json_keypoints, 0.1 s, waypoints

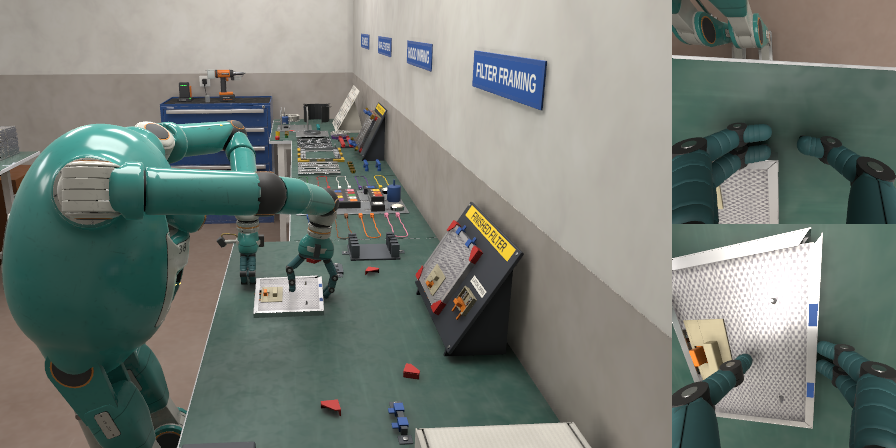R 435 127 25, -17 0 -99, 99 0 -17, 70, tips 0 -44 146, 12 43 147, -12 43 147. L 273 241 3, -1 0 -100, 0 100 0, 24, tips 0 21 130, 12 -20 130, -12 -20 131. Base. Camera 409 -1377 676, 6 95 -30, 100 -6 0
{"right": {"points": [454.6, 126.4, 143.3, 390.2, 127.0, 32.5, 479.0, 126.7, 17.5], "thumb": [0.0, -44.0, 145.7], "index": [11.5, 43.0, 146.7], "middle": [-11.5, 43.4, 146.8]}, "left": {"points": [274.0, 240.5, 122.7, 272.7, 262.9, 2.8, 272.6, 218.6, 2.7], "thumb": [0.0, 21.4, 129.8], "index": [11.5, -19.8, 130.3], "middle": [-11.5, -20.3, 130.9]}, "base": [0.0, 0.0, 0.000]}

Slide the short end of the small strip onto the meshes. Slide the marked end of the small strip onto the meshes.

{"right": {"points": [454.6, 125.6, 143.1, 390.3, 127.2, 32.3, 478.8, 125.7, 17.3], "thumb": [0.0, -44.5, 145.7], "index": [11.5, 42.3, 146.8], "middle": [-11.5, 43.1, 146.8]}, "left": {"points": [280.0, 238.7, 122.7, 278.8, 261.2, 2.8, 279.0, 216.8, 2.7], "thumb": [0.0, 21.5, 129.8], "index": [11.5, -20.0, 130.3], "middle": [-11.5, -20.4, 130.1]}, "base": [-0.1, -0.2, 0.001]}
